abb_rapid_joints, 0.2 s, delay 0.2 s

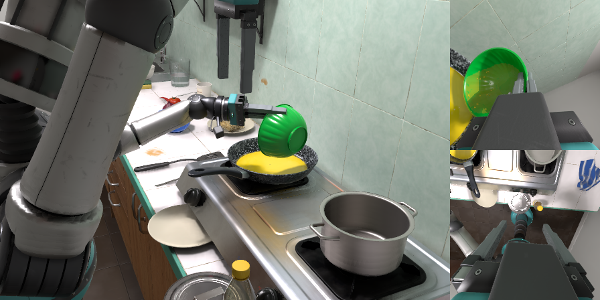R joints 158 4 -130 60 -20 107 -139, 339 -19 505, 0 0 -100, 0 -100 0, 80. L joints 41 50 -19 78 119 -38 7, 611 273 312, 80 -60 2, -26 -32 91, 5. Torso joints 272. Camera 50 -652 691, 36 84 -41, 92 -39 1
T_ROB_R: MoveAbsJ [158.1,3.7,-129.8,59.9,-19.9,107.3,-138.6], vmax, fine, tool0;
T_ROB_R: g_MoveTo 80.0;
T_ROB_L: MoveAbsJ [41.4,50.5,-19.1,77.9,119.2,-38.0,6.6], vmax, fine, tool0;
T_ROB_L: g_MoveTo 5.4;
Set_torso [271.7];

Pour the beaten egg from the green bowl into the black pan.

T_ROB_R: MoveAbsJ [158.1,3.7,-129.8,60.0,-19.9,107.2,-138.6], vmax, fine, tool0;
T_ROB_L: MoveAbsJ [63.0,52.6,-43.7,83.5,89.0,-44.2,29.2], vmax, fine, tool0;
T_ROB_L: g_MoveTo 0.2;
